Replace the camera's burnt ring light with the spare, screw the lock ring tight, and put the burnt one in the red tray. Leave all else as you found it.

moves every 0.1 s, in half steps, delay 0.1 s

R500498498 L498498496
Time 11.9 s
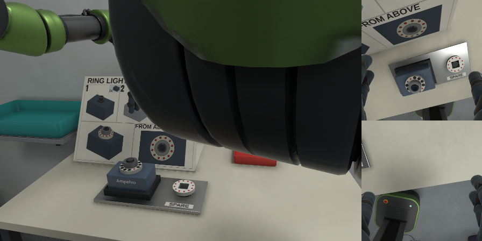C520 R548559354504600508595498469126t500425646i512574647m488574647e513505272 L482559418505600507581500442126t500575645i512426647m488426647e423496348

B503498505
B511494517
L500498500 B522488532
B532482547
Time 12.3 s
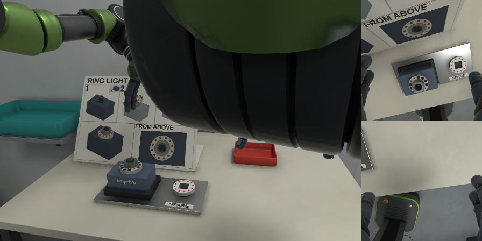C520 R547558359504600509596498472126t500425646i512574647m488574647e514505275 L478558421505600508583500445126t500575645i512426647m488426647e423496349

B540479558
B544477564
R500500498 B545476566
B543477564
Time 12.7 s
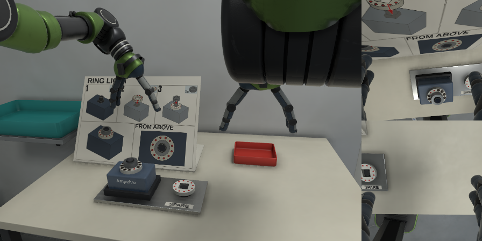C520 R542559394502600509600499492126t500425646i512574647m488574647e526504306 L462559441503600508593500462126t500575645i512426647m488426647e421496359

B538480557
B530484546
B521489531
B510495515
